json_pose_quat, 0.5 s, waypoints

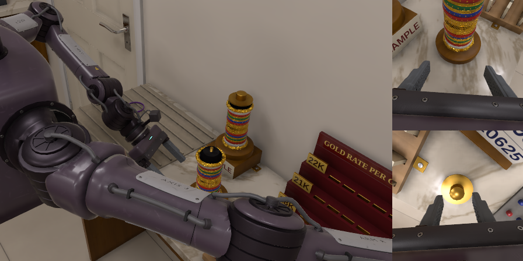R 404 -697 58, 0 0 -100, 65 -76 0, 48. L 415 -55 72, 36 -67 -64, -88 -47 0, 91. Base. Camera -62 -659 797, 54 59 -61, 76 -65 5
{"right": {"position": [0.404, -0.697, 0.058], "rotation": [0.000, 0.938, 0.346, 0.002], "gripper": 0.048}, "left": {"position": [0.415, -0.055, 0.072], "rotation": [0.216, 0.777, -0.468, 0.362], "gripper": 0.091}, "base": [0.000, 0.000, 0.000]}

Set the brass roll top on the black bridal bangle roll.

{"right": {"position": [0.403, -0.696, 0.027]}, "left": {"rotation": [0.216, 0.777, -0.468, 0.363]}}
